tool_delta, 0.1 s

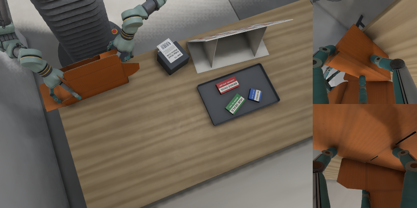R -380 1118 363, 46 82 -35, 85 -29 45, 133, tips 0 -75 147, 64 37 146, -64 39 147. L -155 1080 515, -32 87 -37, 92 38 8, 83, tips 0 23 147, 63 -40 145, -39 -31 147. Base. Camera 1956, 2 96 27, 100 -2 0

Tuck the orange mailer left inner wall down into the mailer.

R511497517499499500505t500496499i507495499m500502499 L499503510479515503485t500500500i495503502m501501501 B500500500
